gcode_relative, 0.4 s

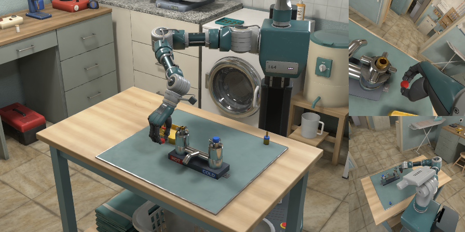R 507 -404 67, 0 1 -100, 83 -56 0, 17, tips 15 31 124, 23 63 125, 7 63 125, -10 41 57, -22 42 52. Base. Camera 2014 59 1001, -85 -23 -47, -26 97 -1

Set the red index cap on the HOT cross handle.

G91 G1 X7.6 Y27.4 Z76.4 A-0.1 B0.1 C-13.5 S2.5
M100 (ring) -0.1 1.1 -1.1
